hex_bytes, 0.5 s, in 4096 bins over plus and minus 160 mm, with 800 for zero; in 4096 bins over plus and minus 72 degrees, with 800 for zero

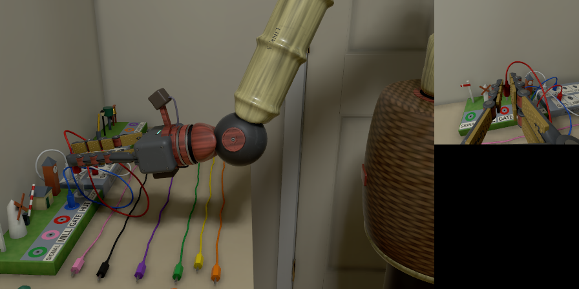R -233 283 675, -96 19 23, 23 -1 97, 13. Base. Camera 433, 0 36 93, 100 1 0

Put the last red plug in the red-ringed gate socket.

52C7BEA0985F85E7F4FFF800800800
